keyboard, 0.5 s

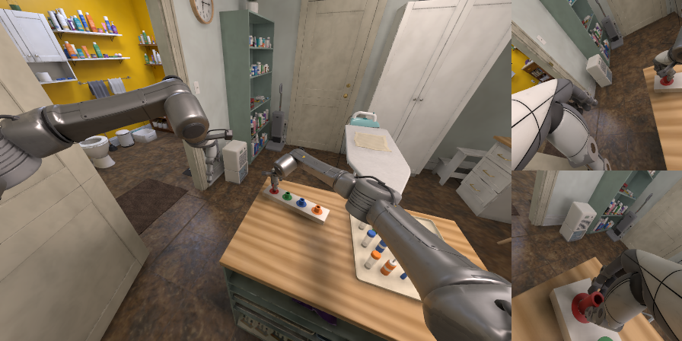R 103 594 706, 0 100 1, -1 -1 100, 18, tips 16 33 134, 26 67 135, 7 67 135, -11 46 60. L -142 324 482, 0 100 0, 8 0 -100, 104, tips 9 10 133, 25 -112 135, 6 -113 135, -11 -113 131. Base. Camera 662, 0 57 82, 100 0 0

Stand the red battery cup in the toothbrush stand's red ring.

R> a1 f15 x15 thumb 0 -1 0
